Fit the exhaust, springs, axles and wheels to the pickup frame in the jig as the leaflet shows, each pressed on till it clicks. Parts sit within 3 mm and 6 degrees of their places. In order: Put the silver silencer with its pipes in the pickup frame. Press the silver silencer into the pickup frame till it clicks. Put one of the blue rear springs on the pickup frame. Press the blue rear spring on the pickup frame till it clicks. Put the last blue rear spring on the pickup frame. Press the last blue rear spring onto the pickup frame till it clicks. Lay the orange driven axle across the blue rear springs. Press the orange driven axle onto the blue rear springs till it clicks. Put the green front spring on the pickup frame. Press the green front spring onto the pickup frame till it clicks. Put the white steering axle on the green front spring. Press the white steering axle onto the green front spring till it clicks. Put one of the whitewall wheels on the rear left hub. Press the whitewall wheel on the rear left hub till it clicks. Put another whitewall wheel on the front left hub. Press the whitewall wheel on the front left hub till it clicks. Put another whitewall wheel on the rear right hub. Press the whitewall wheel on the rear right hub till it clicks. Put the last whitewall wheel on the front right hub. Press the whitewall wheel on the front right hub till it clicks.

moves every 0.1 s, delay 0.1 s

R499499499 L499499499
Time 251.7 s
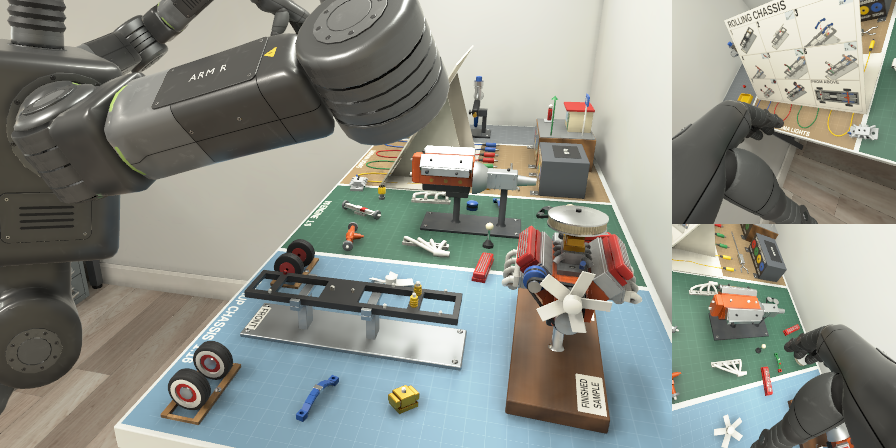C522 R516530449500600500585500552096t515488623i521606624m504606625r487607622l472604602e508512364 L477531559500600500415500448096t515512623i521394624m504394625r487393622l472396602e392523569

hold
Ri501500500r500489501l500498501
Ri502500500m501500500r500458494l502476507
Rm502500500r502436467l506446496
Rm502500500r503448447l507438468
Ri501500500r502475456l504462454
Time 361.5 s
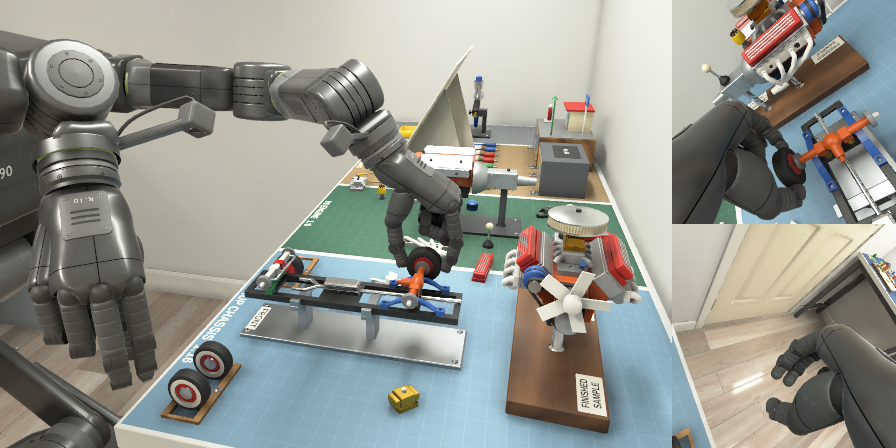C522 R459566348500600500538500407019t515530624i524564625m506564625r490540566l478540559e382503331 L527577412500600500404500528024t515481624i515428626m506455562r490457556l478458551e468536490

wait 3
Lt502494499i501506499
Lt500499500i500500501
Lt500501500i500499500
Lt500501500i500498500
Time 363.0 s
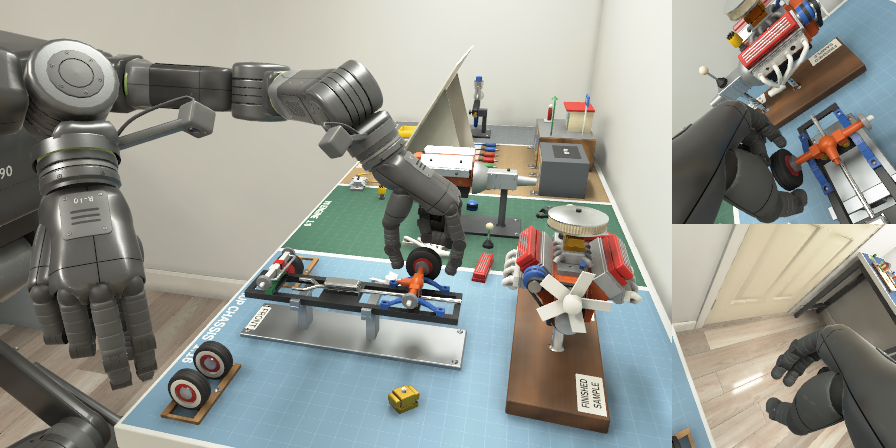C522 R459566348500600500538500407019t515530624i524564625m506564625r490540566l478540559e382503331 L527577411500600500404500528032t515486624i515420626m506457571r490459563l478460556e468536489

L502499513496500501500i500499500m500500502r500500502e504501516
L503500520489501503500e506507535
L499500524481501506500r500500501l501500502
L491500520476501508500r500501501
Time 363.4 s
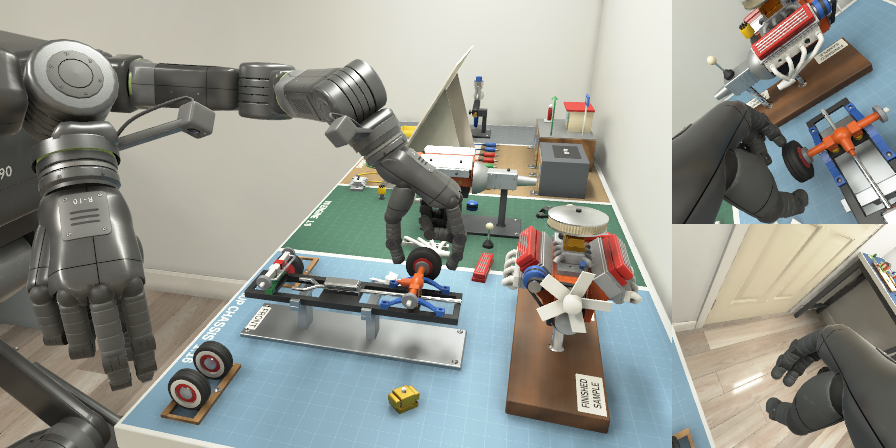C522 R459566348500600500538500407019t515530624i524564625m506564625r490540566l478540559e382503331 L527577417496599486404500529033t515487624i515420626m506456574r490459565l478461558e470539502

L485500514474501509500
L483500508476500508500
L485500503482500506500
L490499496
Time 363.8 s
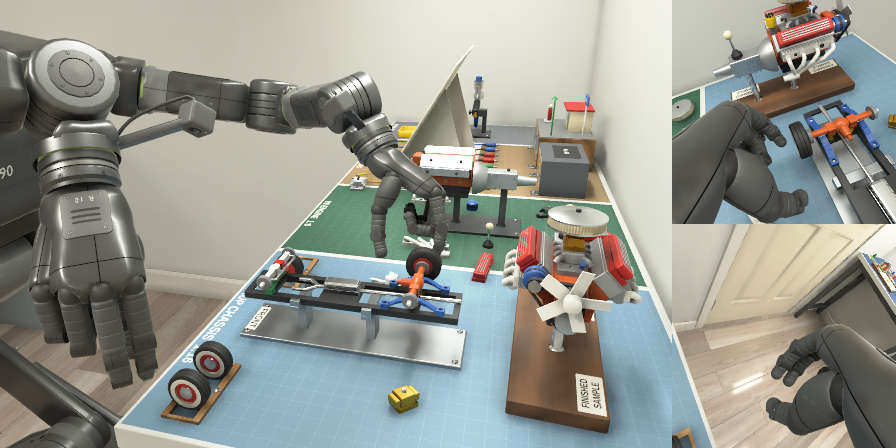C522 R459566348500600500538500407019t515530624i524564625m506564625r490540566l478540559e382503331 L521577420486588455404500529034t515487624i515420626m506456574r490460566l479461559e469550519

L494499490
L495498486500500500500
L494499485
L492499482i502499500
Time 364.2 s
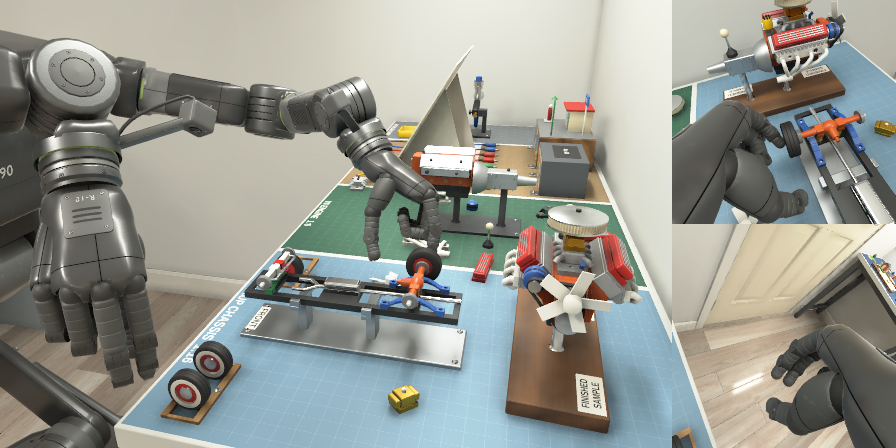C522 R459566348500600500538500407019t515530624i524564625m506564625r490540566l478540559e382503331 L520577417487588454404500528033t515487624i513420625m506456574r490460566l479461559e469550517

L491499481i503498500e501497487
L491499481i503497500
L492499487i503496501
L495499497i504495501
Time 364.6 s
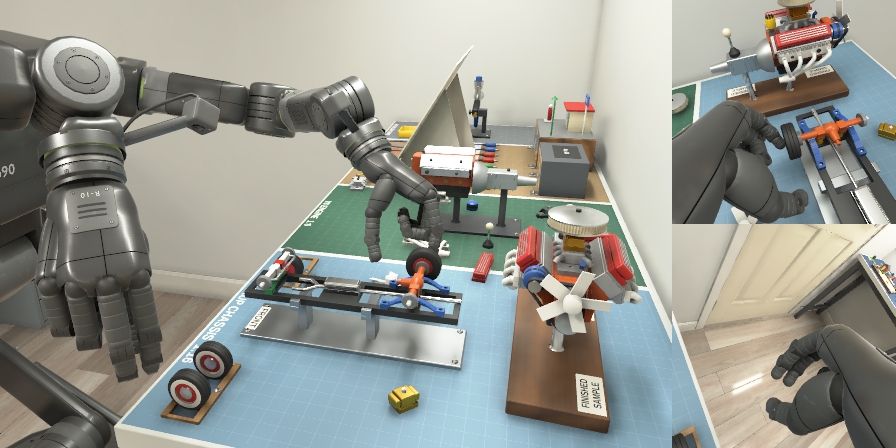C522 R459566349500600500538500408019t515530624i524564625m506564625r490540566l478540559e382503331 L520577417488588454403500525032t515487624i513422624m506457574r490460566l479461559e469549515

L498499505i504495502
L501500512
L502499513i504496501
L502499509
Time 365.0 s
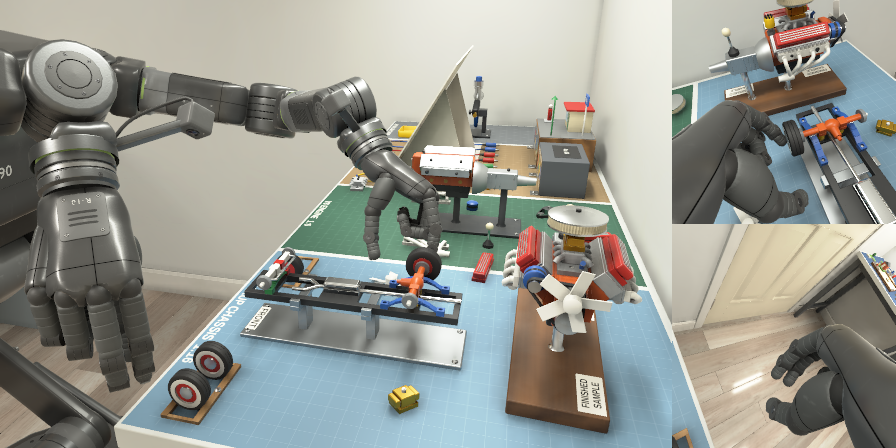C522 R459567347500600500537500407019t515530624i524564625m506564625r490540566l478540559e382503331 L521578420486588454404500529035t515487624i517417626m506457574r490460566l479461559e469550519

Li499501499
Li498502499
hold
Li499501500
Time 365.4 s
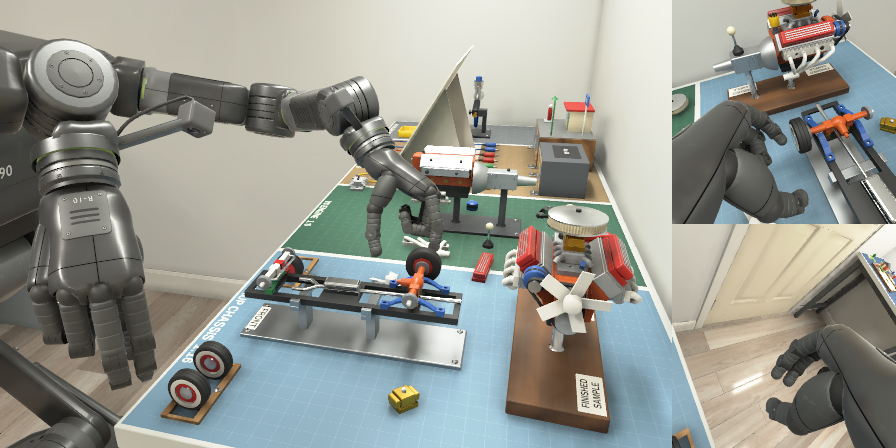C522 R459566348500600500538500407019t515530624i524564625m506564625r490540566l478540559e382503331 L521577421486587454404500529034t515487624i516419625m506457574r490460566l479461559e468550520

L499499503t500501500i499500500
L501498514502500499500
L501496527504500498500
L490493539508500497500
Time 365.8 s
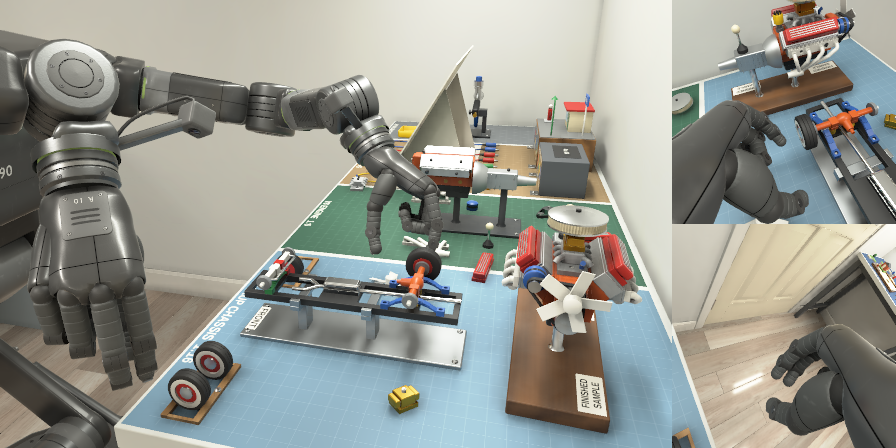C522 R459567348500600500538500407019t515530624i524564625m506564625r490540566l478540559e382503331 L521577426487589456404500529035t515487624i515419625m506457574r490460566l479461559e468550524

L474491545512500496500e495486536
L459491543516499495500e494482534
L451493535517499495500e495484524
L445497524518500495500e498487512
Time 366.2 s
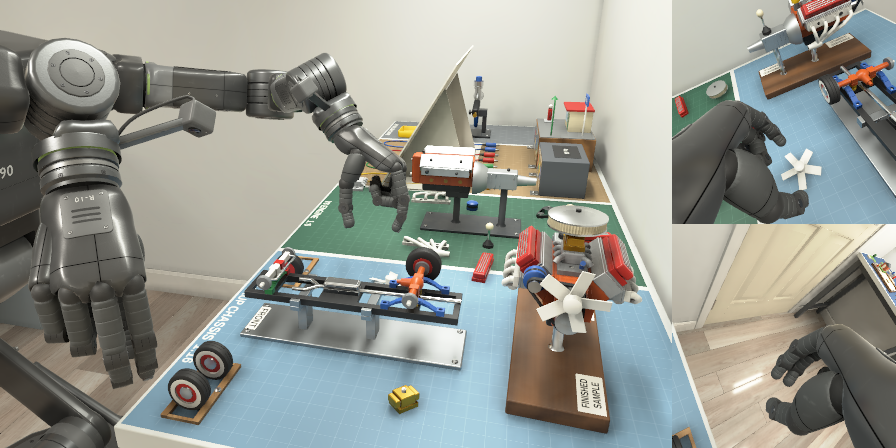C522 R459566348500600500538500407019t515530624i524564625m506564625r490540566l478540559e382503331 L507574443494596474404501528035t515488624i515419625m506457574r490460566l479461559e465544538

L443503516517500496500e501490500
L447509504515500497500e505494487
L455513494512500497500
L468515487508500498500
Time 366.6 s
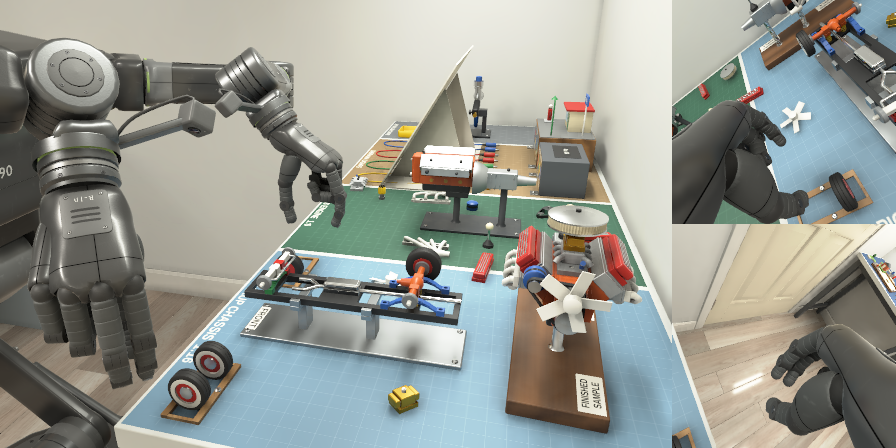C522 R459566348500600500538500407019t515530624i524564625m506564625r490540566l478540559e382503331 L486578447499600495404501528035t515488624i515419625m506457574r490460566l479461559e467541535

L481512487505500499500
L490507492
hold
hold
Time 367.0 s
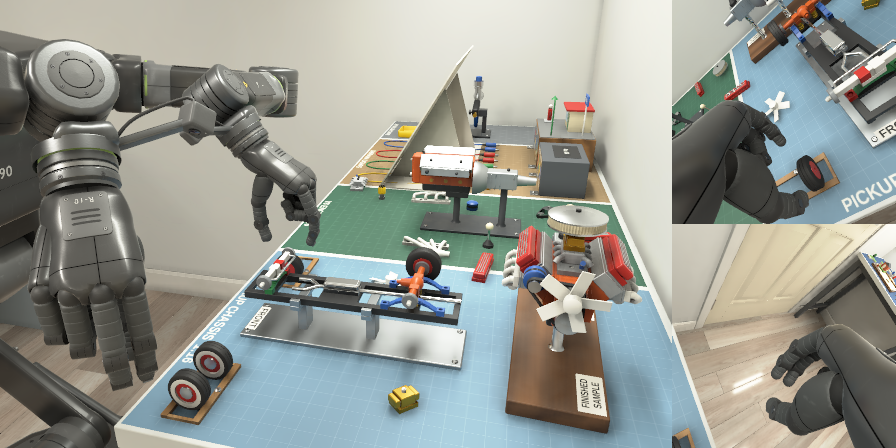C522 R459566348500600500538500407019t515530624i524564625m506564625r490540566l478540559e382503331 L481581443500600500404500528035t515488624i515419625m506457574r490460566l479461559e468543529

hold
L499510499
L498520498500499500500
L498523498
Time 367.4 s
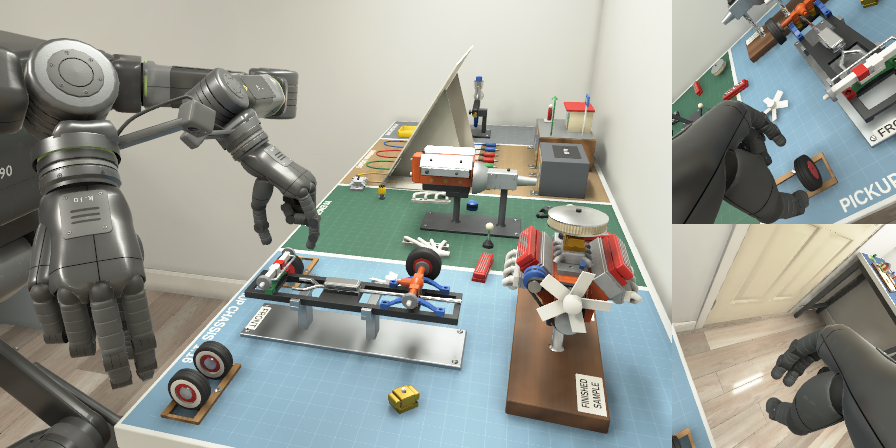C522 R459566348500600500538500407019t515530624i524564625m506564625r490540566l478540559e382503331 L481585442500600500404500527035t515488624i515419625m506457574r490460566l479461559e468545528

L499518500
L499514501
L499509502t500497500i500503500
L500505501t500495500i500505500
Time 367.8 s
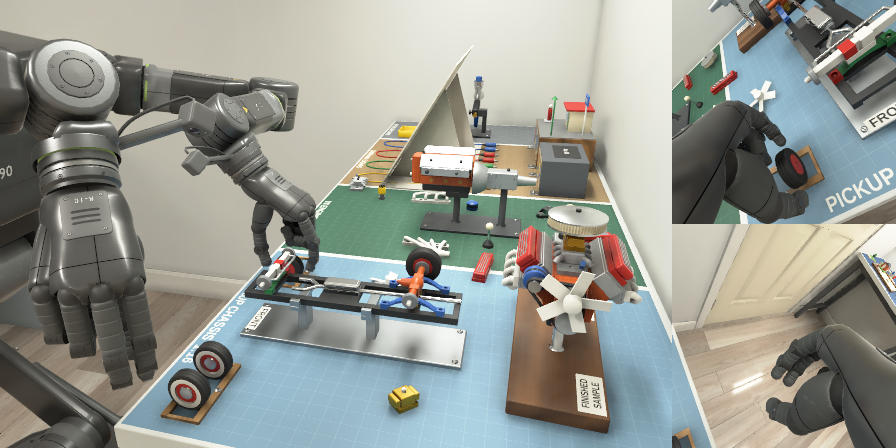C522 R459566348500600500538500407019t515530624i524564625m506564625r490540566l478540559e382503331 L481592442500600500404500527034t515487624i515419625m506457574r490460566l479461559e467549528

Li500505500
Lt500496500i500505500
L499499501t500496500i500505500
Li500505500
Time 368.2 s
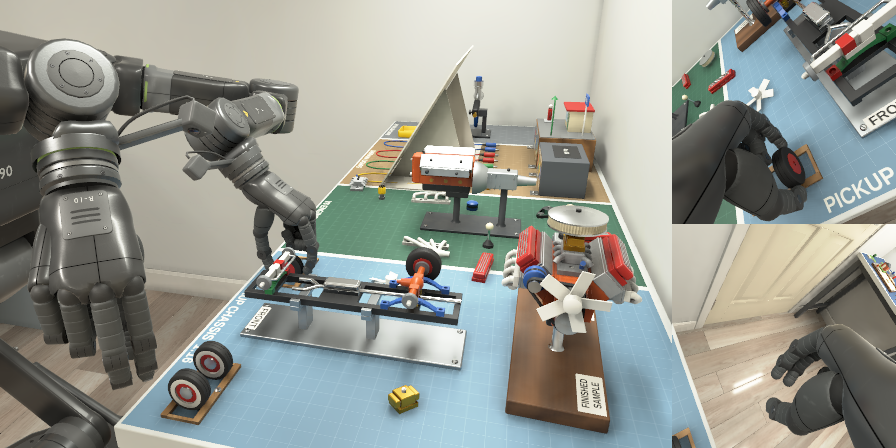C522 R459566348500600500538500407019t515530624i524564625m506564625r490540566l478540559e382503331 L481593442500600500404500527026t515482624i515425625m506457574r490460566l479461559e467549528

Lt500501500i500501500
Lt500497500i500503500
L499495501t500492499i501508499m500500498r500499498l500500498e501494500
L499490501t500488498i501511498m500500497r500500497
L500483501m500500497l501500497
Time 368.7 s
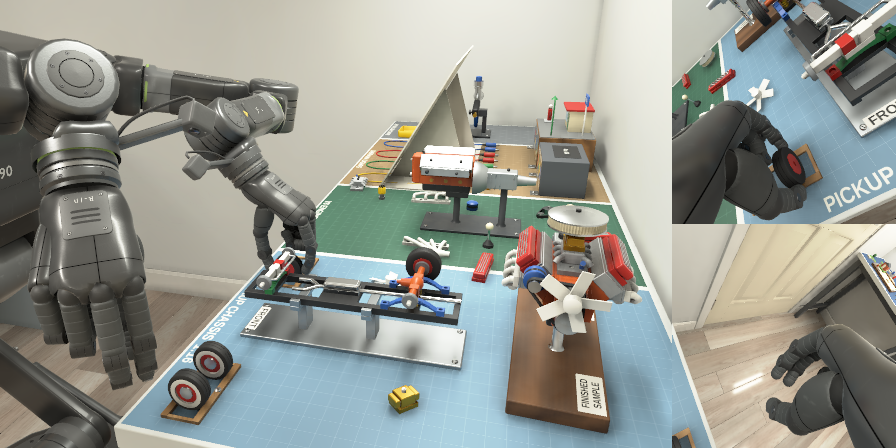C522 R459566348500600500538500407019t515530624i524564625m506564625r490540566l478540559e382503331 L481592442500600500404500527024t515481624i515427625m506457573r490460565l479461558e468547528

L500478500t501488498i501512498m500500497r500500497
L502475492m500500497r500500497l501499498
L505475484m500500497l500500498
L507478475m500500497r500500497l500500498
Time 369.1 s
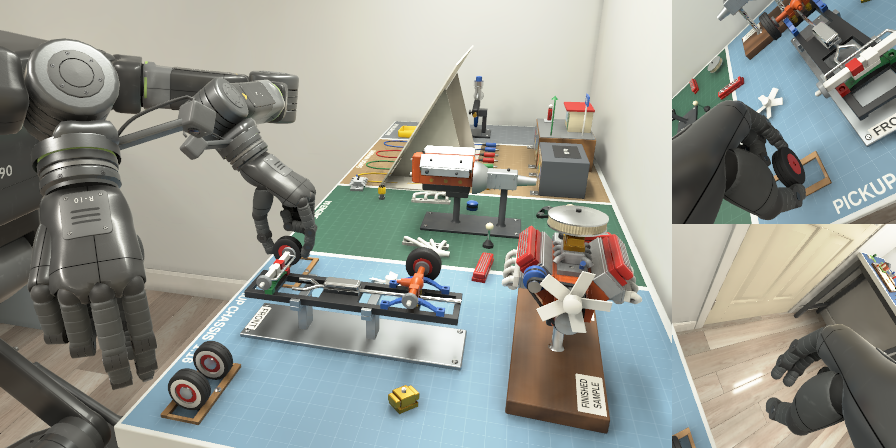C522 R459566348500600500538500407019t515530624i524564625m506564625r490540566l478540559e382503331 L482583440500600499404500527023t515481624i515427625m506456569r490460561l479460556e469543524

L508484472
L507490476m500500497r500499497l500499498
L506494482
L502497492
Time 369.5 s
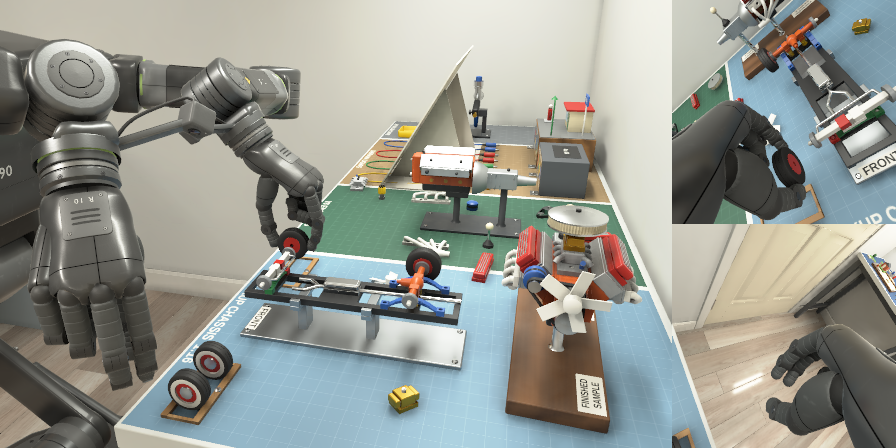C522 R459567348500600500538500407019t515530624i524564625m506564625r490540566l478540559e382503331 L485577429500600500404500527023t515481624i515427625m506456565r490460559l478460553e470541514

Lm500499498r500499498l500499498
L499499501
Le500496499
Lm500499499r500498499
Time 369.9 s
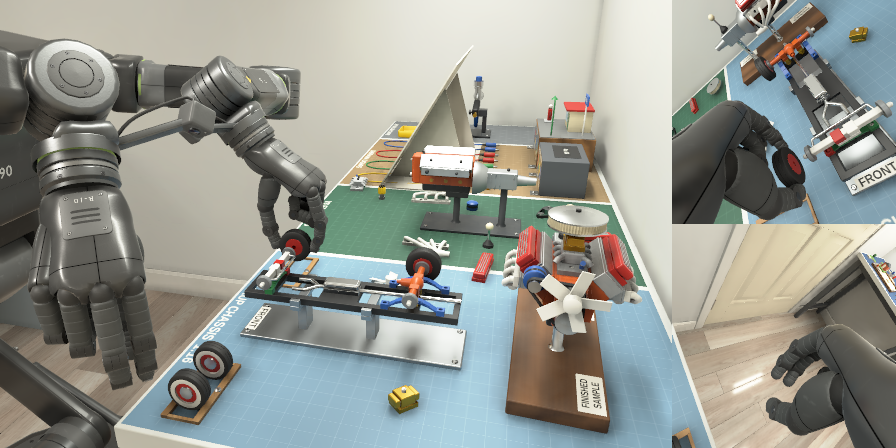C522 R459566348500600500538500407019t515530624i524564625m506564625r490540566l478540559e382503331 L486577428500600500404500527024t515481624i515427625m506455563r490459556l478459551e470540513

hold
L500499501500500500500
L499499498
L497498494
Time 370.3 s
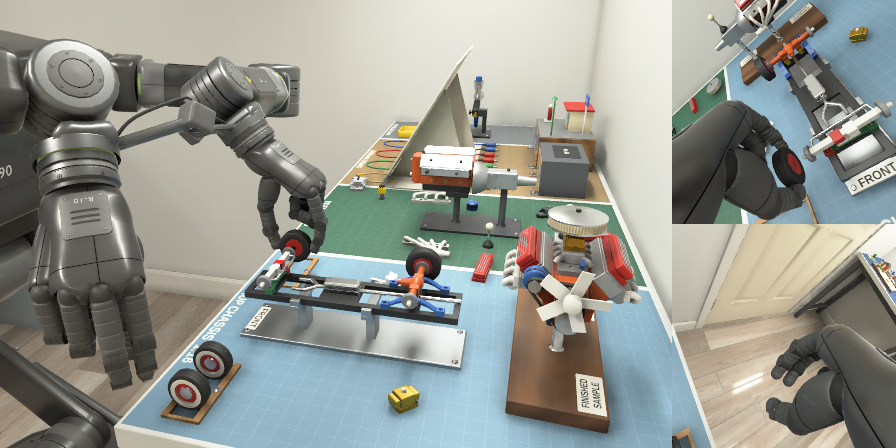C522 R459566348500600500538500407019t515530624i524564625m506564625r490540566l478540559e382503331 L486577428500600500404500527024t515481624i515427625m506455563r490457556l478458551e470540513

L497498493
L498498495
L498499497
L498499497
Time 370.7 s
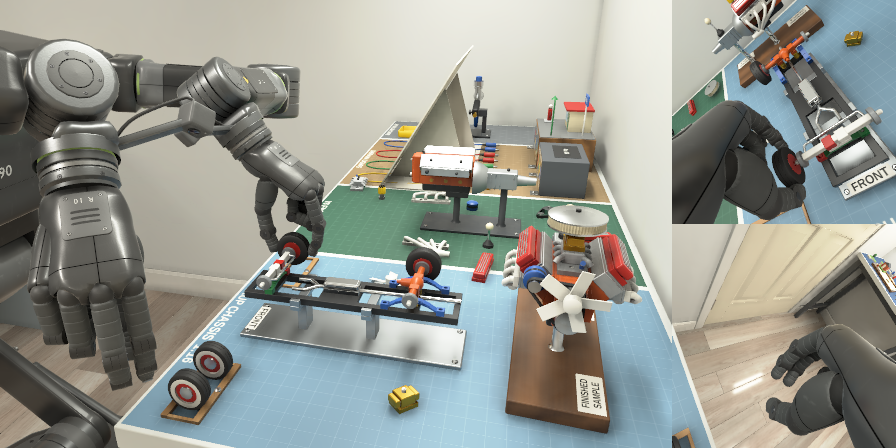C522 R459566348500600500538500407019t515530624i524564625m506564625r490540566l478540559e382503331 L485577425500600500404500527024t515481624i515427625m506455563r490457556l478458551e470539510

L498499497
L498499497
hold
hold
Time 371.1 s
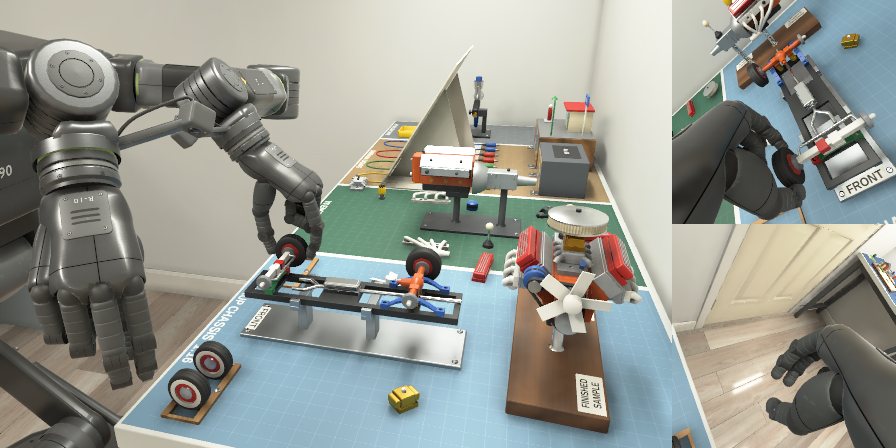C522 R459566348500600500538500407019t515530624i524564625m506564625r490540566l478540559e382503331 L485577423500600500404500527024t514481624i514427625m506455563r490457556l478458551e470540509

L499499500
hold
Lt502491499i502509499
Lt501497500i501503500
Lt500501500i500499500
Lt500501500
Lt500502500i499498500
Lt501502500i500498500
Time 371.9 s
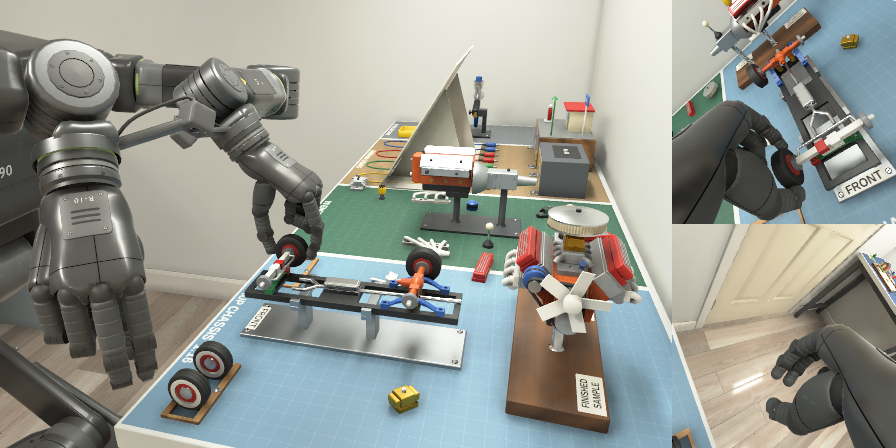C522 R459566348500600500538500407019t515530624i524564625m506564625r490540566l478540559e382503331 L485577423500600500404500527027t514482624i514426626m506455563r490457556l478458551e470540508

Lt501504500i500495500m500501502r500501501l500501501
Lt501503500m500501505r500501502
Lm500501506r500502506l501502505
Lm500500506r500501504l501501504
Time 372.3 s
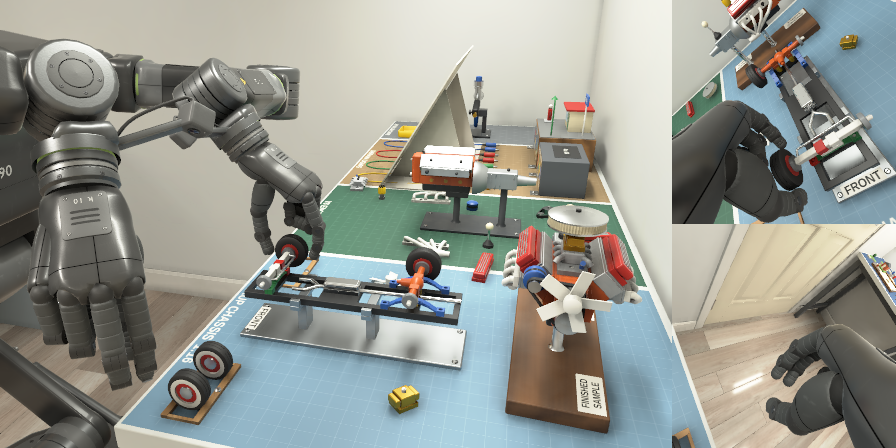C522 R459566348500600500538500407019t515530624i524564625m506564625r490540566l478540559e382503331 L484577423500600500404500527032t515486624i514421626m506456567r490458558l478460553e470540508

Lt500501500i500498500m500500506r500501507l501502504
L501499504i501499500m500501505l500500504
L502499509499500500500r500501504l500500504
L503499517493501502500m500500502
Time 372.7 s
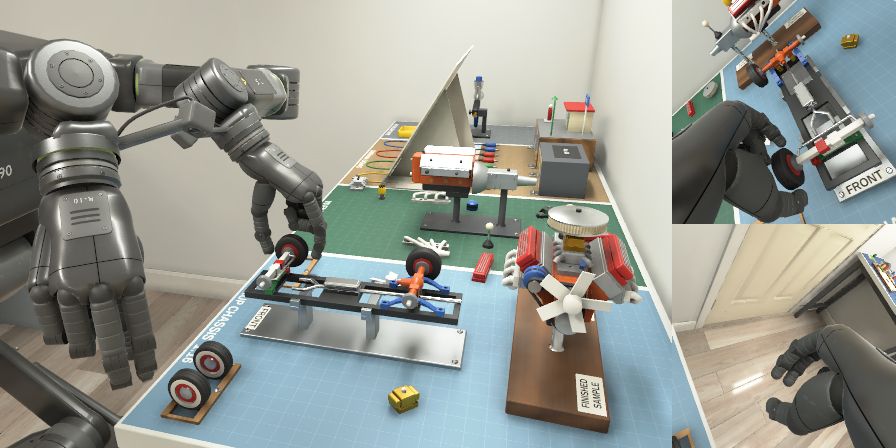C522 R459566348500600500538500407019t515530624i524564625m506564625r490540566l478540559e382503331 L485577424500600499404500527033t515487624i515420626m506457573r490460565l478461558e470540510

L502499523486501504500
L495500523479500507500
L487500517474500508500
L483500510475500507500e486523544
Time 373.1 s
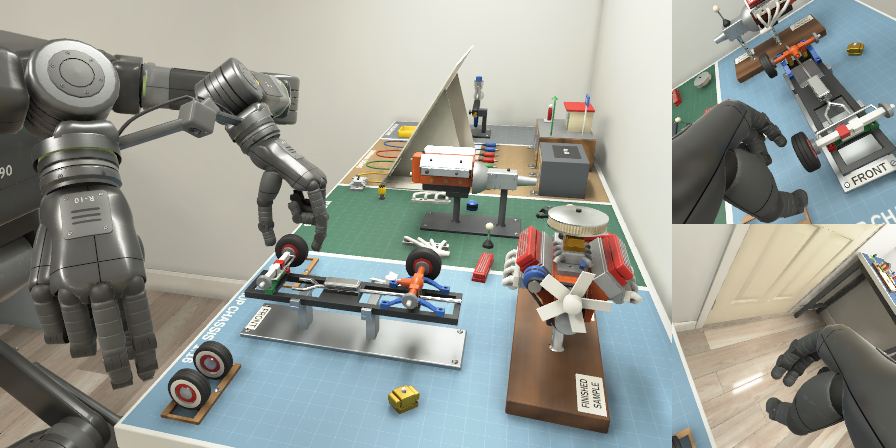C522 R459566348500600500538500407019t515530624i524564625m506564625r490540566l478540559e382503331 L483577431492596472404500528033t515487624i515420626m506456574r490460566l478461560e467548529

L483500505479500506500
L488500499487500504500
L493499493
L495499488
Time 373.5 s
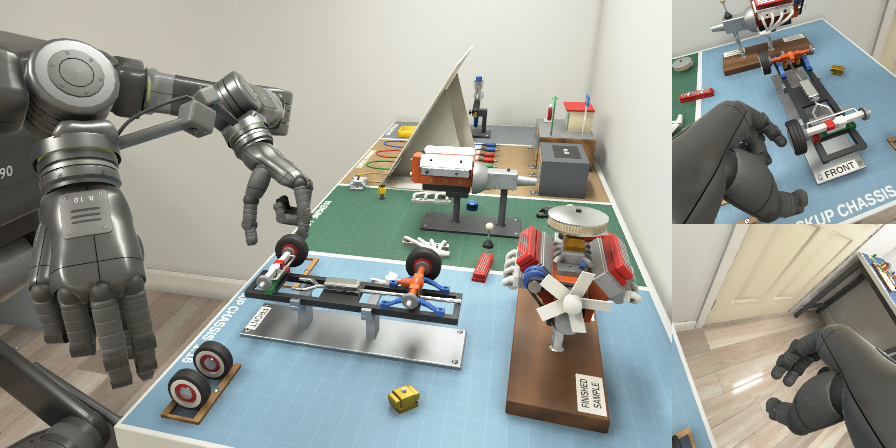C522 R459566348500600500538500407019t515530624i524564625m506564625r490540566l478540559e382503331 L478577430487588453404501527033t515487624i515420626m506456574r490460566l478461560e464554537

L495500486
L493500483
L492500481
L491500482499503501500i503499500
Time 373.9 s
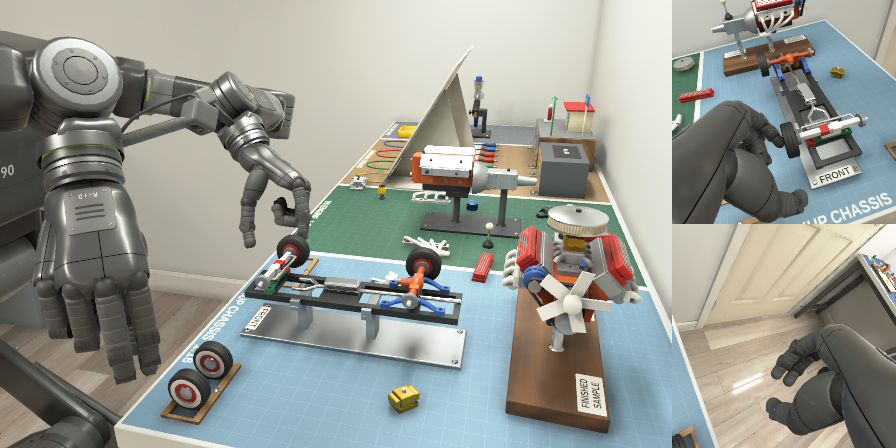C522 R459566349500600500538500408019t515530624i524564625m506564625r490540566l478540559e382503331 L478577429489588454403501524034t515487624i513419625m506456574r490460566l478461560e465554534

L492500485
L494500493i504500501
L497500502
L500500510i505500501
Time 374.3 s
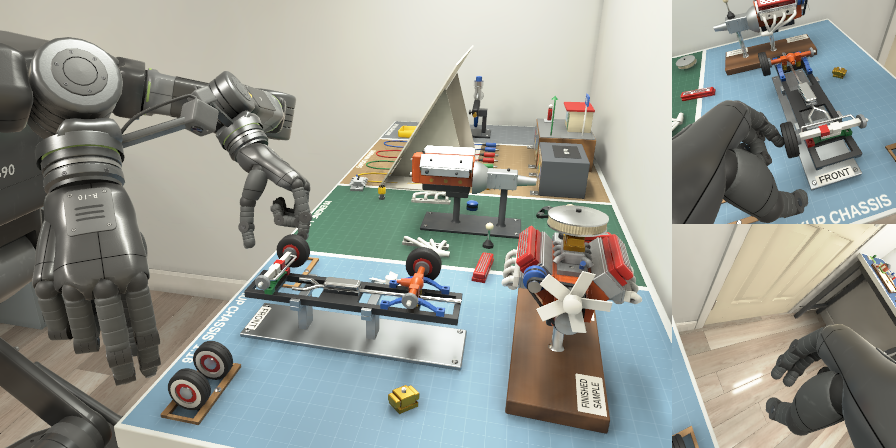C522 R459566348500600500538500407019t515530624i524564625m506564625r490540566l478540559e382504331 L478577429489588454403500524034t515487624i513419625m506456574r490460566l478461560e465554534

L503501515i505500501e493497524
L503500513
Li499500500
Li497500500
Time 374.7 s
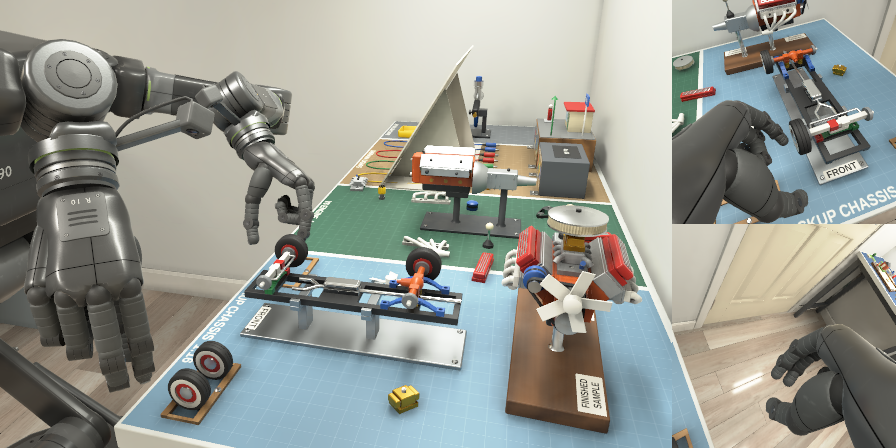C522 R459566348500600500538500407019t515530624i524564625m506564625r490540566l478540559e382503331 L479577433487588454404500527034t515487624i518419626m506456574r490460566l478461560e463553540

hold
hold
hold
Rt500499500i500502501m500499500 L499499501
Rt500490502i499513503m499492494
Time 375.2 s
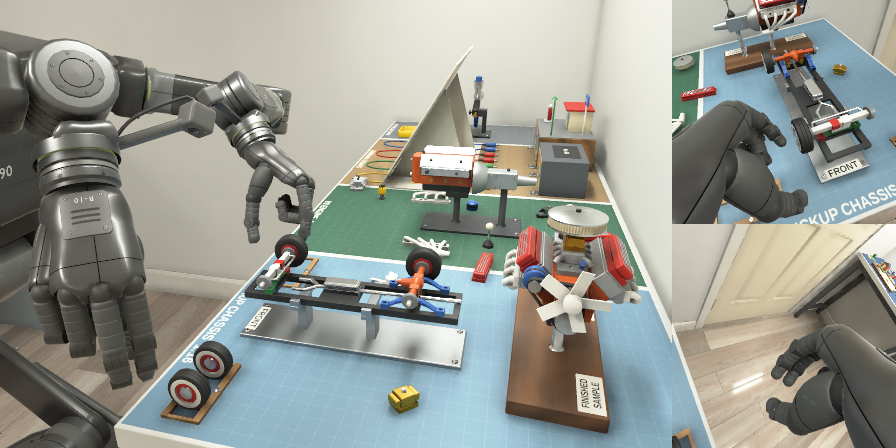C522 R459566348500600500538500407019t515530624i524564625m506564625r490540566l478540559e382503331 L479577433487588454404500527034t515487624i515419626m506456574r490460566l478461560e463553540

Rt499475502i496527502m499481477
Rt500465500i493535499m500480461
Rt500468497i493529496m501489459
Ri495516496m501497476
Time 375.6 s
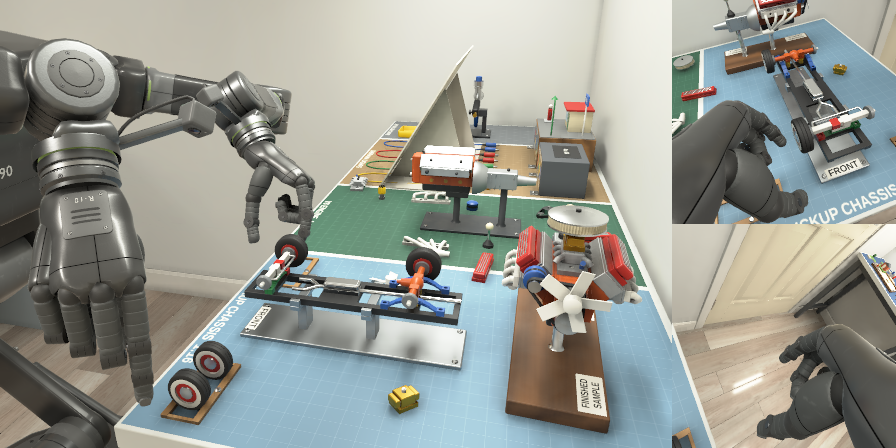C522 R459566348500600500538500407053t515502626i519596627m505543594r490540566l478540559e382503331 L479577433487588454404500527034t515487624i515419626m506456574r490460566l478461560e463553540

Rm501499490
Rm500500495
Rm500501496
R500501506500496500500t500505501i499495501 L501497505
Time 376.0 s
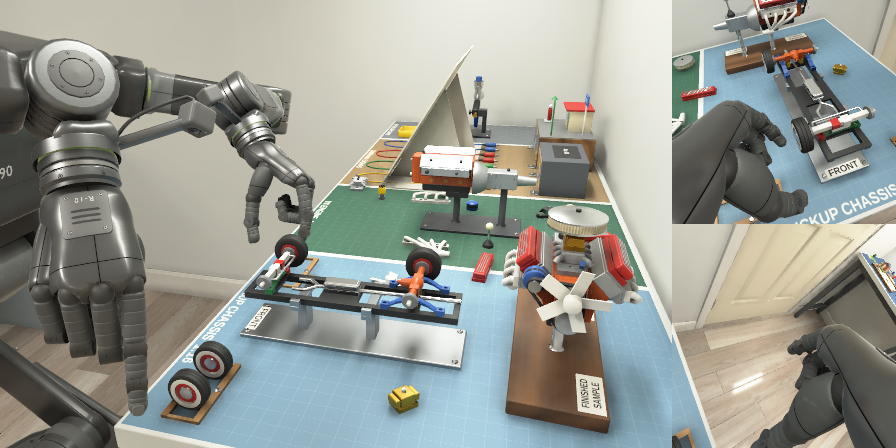C522 R459566348500600500538500407071t515488623i516605624m506543575r490540566l478540559e382503331 L479577433487588454404500527034t515487624i515419626m506456574r490460566l478461560e463553540

R501504516500489500500t500511501i499489501 L505493513
R501508526500481500500t500513501i499489501 L511487523
R502511531500473500500t500512500i500488500 L515482532
R502513532500468500500t500511500i500487500 L516481535
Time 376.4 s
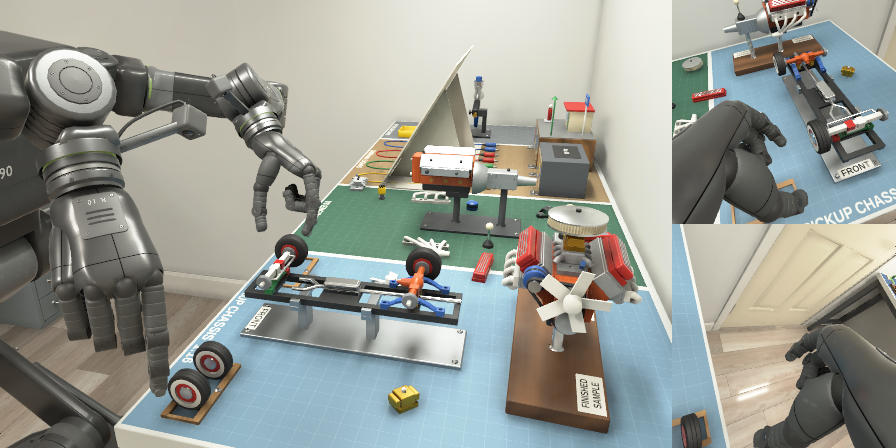C522 R460570357500600500560500420051t515502625i515592625m506543574r490540566l478540559e382505330 L483573441487588454404500527034t515487624i515419626m506456574r490460566l478461560e460550548

R502513531500465500500t500501500i500498500e494506496 L515482533
R502514528500467500500t500507500i500494500m500500499r500500499l501500499e494507495 L513486527
R502514526500470500500t500502500i500497500m500500501r500500501l500499500e498509496 L510489520
R502516521500476500500t500504500i500495500e500510496 L506493512
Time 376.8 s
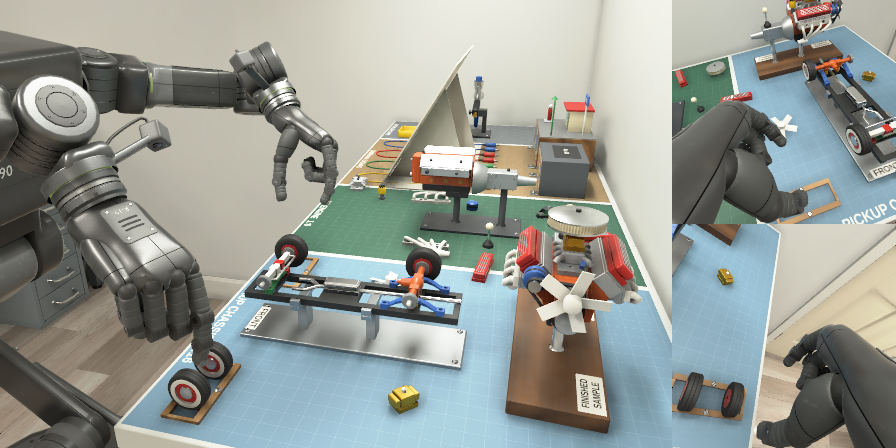C522 R461575367499600499587500451042t515508625i515585625m506544574r490540565l479539559e381507329 L488568452487588454404500527034t515487624i515419626m506456574r490460566l478461560e456547556

R501515515500483499500t500503500i500497500m500500501r500500501l500500501e501510497 L502496505
R500512509501490500500i500496500m500500499e501511497
R499505504t500501500i500499500m500500499
Rt500501500i500498500
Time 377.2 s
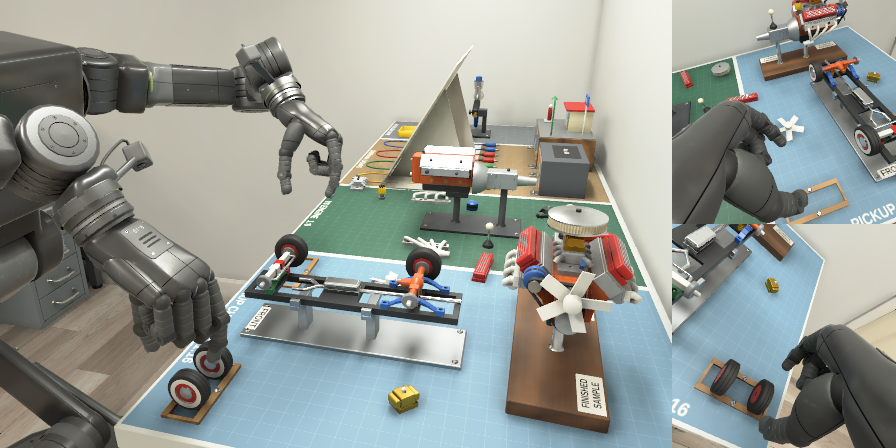C522 R461581373499600500596501471036t515511625i515580625m506543574r490540566l479539560e381511328 L489567454487588454404500527034t515487624i515419626m506456574r490460566l478461560e454546558

R499499500500500499500t500501500i500501500
hold
hold
hold
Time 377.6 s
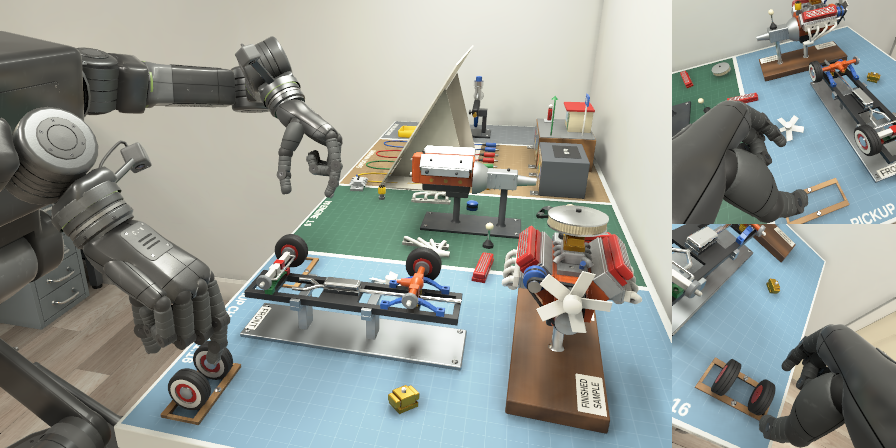C522 R461581373500600500596500471035t515512624i515581625m506543574r490540566l479539560e381512328 L489567454487588454404500527034t515487624i515419626m506456574r490460566l478461560e454546558

hold
hold
L499500500
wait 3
R499509500
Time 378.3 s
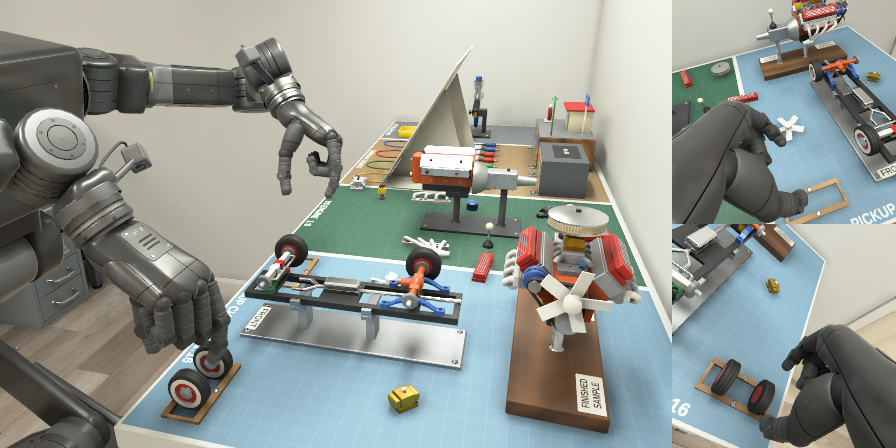C522 R461581373500600500596500471035t515512624i515581625m506543574r490540566l479539560e381512328 L489567454487588454404500527034t515487624i515419626m506456574r490460566l478461560e454546558

R499519499
R499522499
R499519499500499500500
R499514500 L499498500
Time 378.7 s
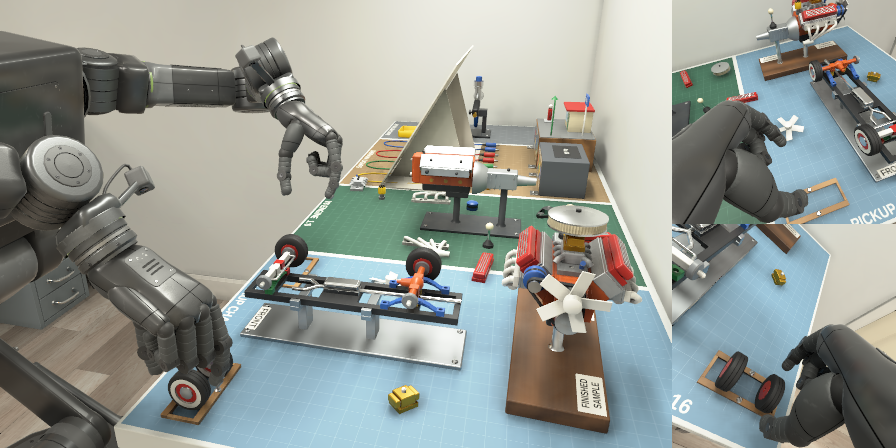C522 R461588372500600500596500471035t515512624i515581625m506543574r490540566l479539560e382515327 L489567454487588454404500527034t515487624i515419626m506456574r490460566l478461560e454546558

R499509500500500500500t500503500i500497500
R499504501t500505500i500495500
R499501501i500495500
Rt500504500i500495500
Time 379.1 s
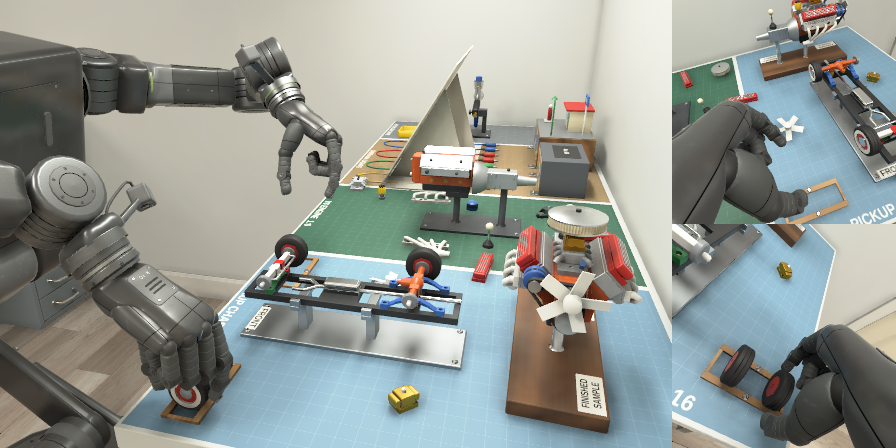C522 R461592372500600500596500472029t515516625i515577625m506543574r490540566l479539560e383517327 L489567454487588454404500527034t515487624i515419626m506456574r490460566l478461560e454546558

Rt500504500i500495500
Rt500504500i500495500
Rt500504500i501500500
Rt500502500i500497500
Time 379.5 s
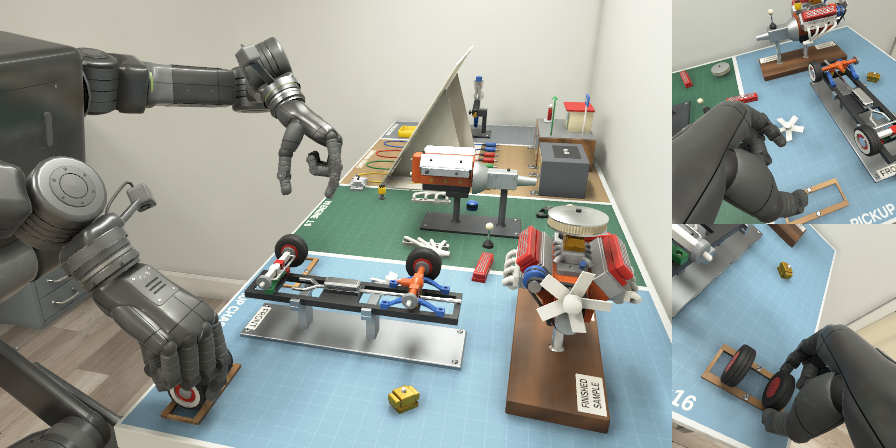C522 R461592372500600500596500472025t515519625i515575626m506543574r490540566l479539560e383517327 L489567454487588454404500527034t515487624i515419626m506456574r490460566l478461560e454546558

R499495500t501506499i501493499m500500499r500500498l500500499
R499491500t501509498i501488498m500500497r500500497l501500497
R500483501t501511498i501487498
R501478499t500512498i501487498m500500497r500500497l501500497
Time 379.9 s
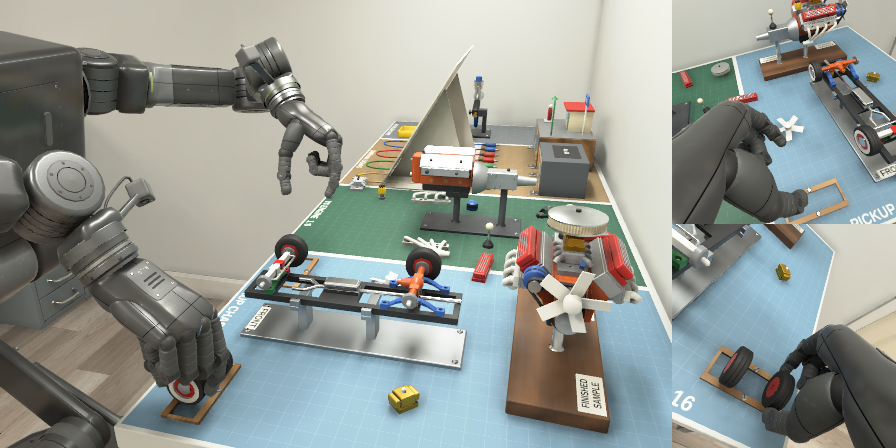C522 R461589372500600500596500472024t515520624i515573625m506543571r490540564l479539558e382516327 L489567454487588454404500527034t515487624i515419626m506456574r490460566l478461560e454546558

R508475489m500500497r500500497l501500497
R518476479t501512498m500500497r500500497
R533478478m500500497r500500497l500500498
R546482483m500500497r500500497l500500498
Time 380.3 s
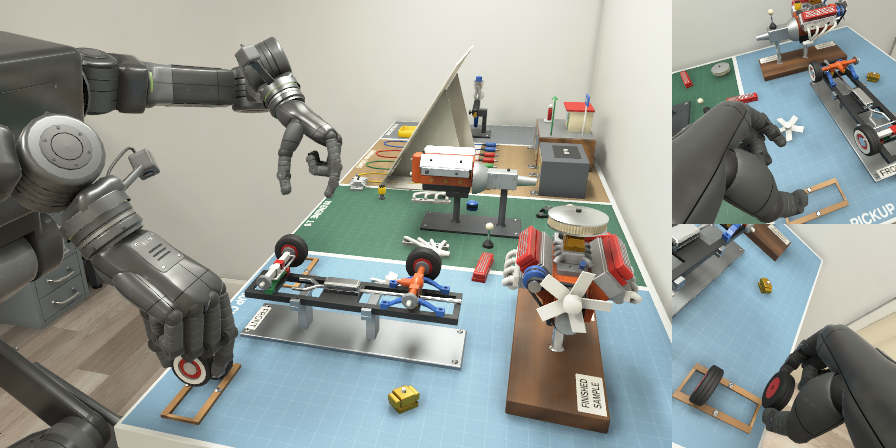C522 R469580366500600500596500472024t515519624i515573626m506543568r491540560l479539555e382513328 L489567454487588454404500527034t515487624i515419626m506456574r490460566l478461560e454546558

R554487492499500500500
R557492499m500500497r500501498l500501498
R557495507499499500500
R557497511e548499531
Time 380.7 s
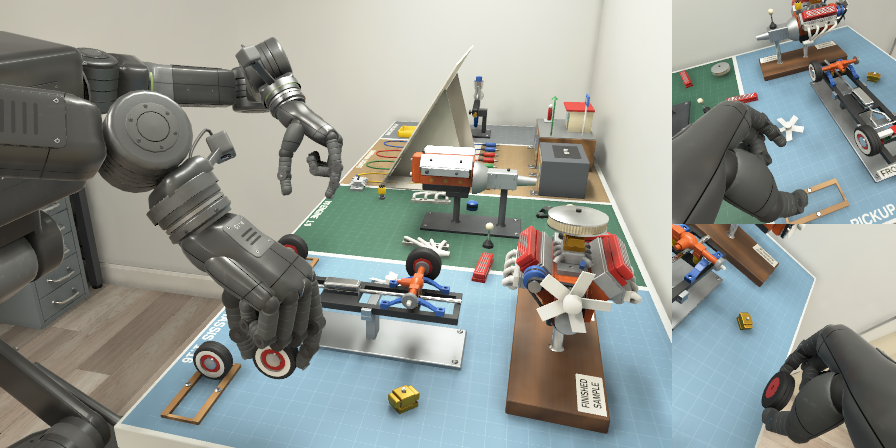C522 R492576365499600499596501472024t515519624i515573626m506543564r491540558l479540552e399511336 L489567454487588454404500527034t515487624i515419626m506456574r490460566l478461560e454546558

R555499517m500501499r499501499l500501499
R552500522499500499500
R544502528
R532502530m500501499r500501499l500501499
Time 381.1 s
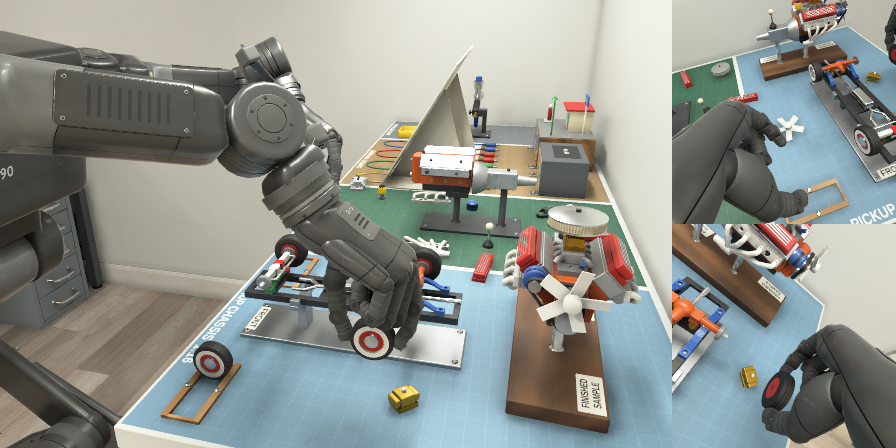C522 R513576373498600499596501473024t515519624i515573626m506544563r490541557l478541551e418513351 L489567454487588454404500527034t515487624i515419626m506456574r490460566l478461560e454546558

R518501528
R507500522
R501499512r500502499
hold
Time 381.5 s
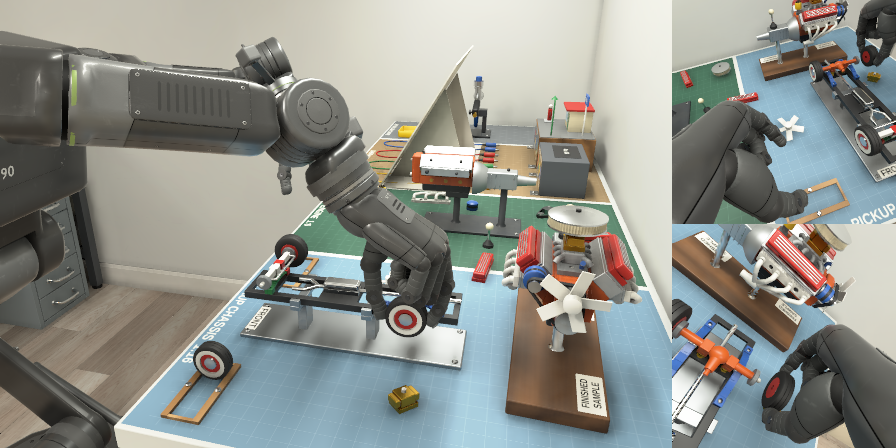C522 R519577383499600498596501473025t515519624i515573626m506545563r490542556l478542551e423514359 L489567454487588454404500527034t515487624i515419626m506456574r490460566l478461560e454546558

hold
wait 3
R498498499
hold
hold
